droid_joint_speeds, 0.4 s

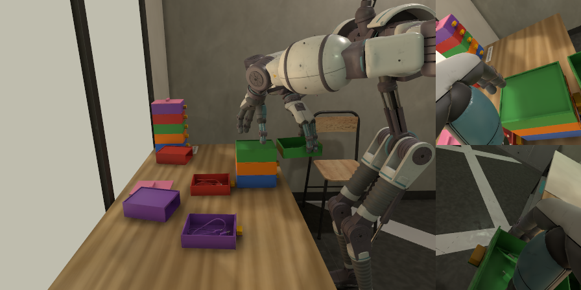R joints 99 23 -101 127 71 -46 15, 346 175 161, -14 0 -99, -7 100 1, 111, tips 21 -10 153, 29 124 155, 6 119 155. L joints 106 74 -96 119 104 -49 -34, 567 264 226, 0 0 -100, -34 94 0, 119, tips 21 19 149, 30 -135 151, 5 -135 151. Torso joints 500. Base. Camera 663 1264 509, 3 -95 -31, -100 -2 -3

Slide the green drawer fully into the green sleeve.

[-0.06, 0.06, 0.04, -0.11, 0.32, 0.16, -0.28, 0.20, 0.000, 0.000, 0.000, 0.000, 0.000, 0.000, 0.000, 0.000, 0.000, -0.13, 0.04, -0.05, 0.09, -0.15, 0.14, 0.04, 0.00, 0.000, 0.000, 0.000, 0.000, 0.000, 0.000, 0.000, 0.000, 0.000, 0.000, 0.000, 0.000, 0.000]
